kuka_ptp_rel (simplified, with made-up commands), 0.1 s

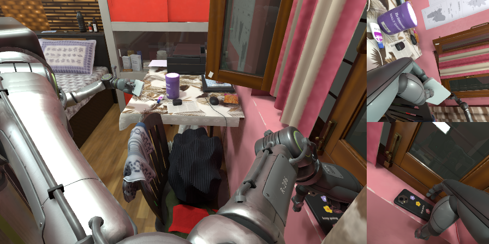R joints -10 85 107 36 -59 73, 526 -733 963, 17 -13 -98, 73 -65 21, 98, tips 18 -3 148, 28 113 149, 7 114 149, -12 48 79, -26 46 71. L joints 9 30 95 113 -63 39, 563 224 955, -21 -95 23, -90 28 33, 4, tips 17 -41 148, 22 -64 149, 5 -62 149, -14 -60 143, -33 -60 130. Torso joints 718. Camera 72 -736 1400, 55 63 -55, 75 -66 0

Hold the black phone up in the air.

R: GRIP(98.1)
L: PTP_REL {A1 -1.26, A2 1.64, A3 0.16, A4 -1.07, A5 0.19, A6 5.05}
L: GRIP(0.0)
